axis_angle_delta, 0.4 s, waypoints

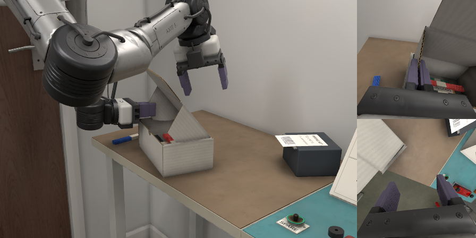R 458 -121 242, 24 10 -97, 97 -10 23, 76. L 294 78 116, 86 50 -6, 51 -86 5, 2. Base. Camera 497 -1054 480, -10 94 -32, 99 11 0

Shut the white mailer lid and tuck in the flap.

right position: -1.6 5.7 2.0; rotation: -0.33 0.37 0.87 17.8
left position: 0.0 0.1 -0.3; rotation: -0.67 0.74 -0.10 2.1; gripper: 0.0
base: 0.0 0.0 0.0
